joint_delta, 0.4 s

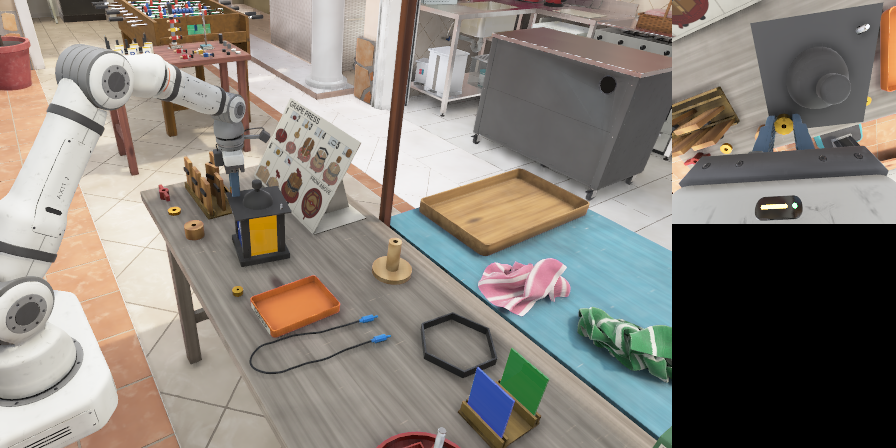R joints -26 36 84 -1 60 -135, 603 263 174, 0 -1 -100, -32 -95 1, 24. Torso joints 480. Camera 122 -787 810, 52 66 -55, 80 -60 4

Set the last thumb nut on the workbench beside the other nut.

R500486493500522515476
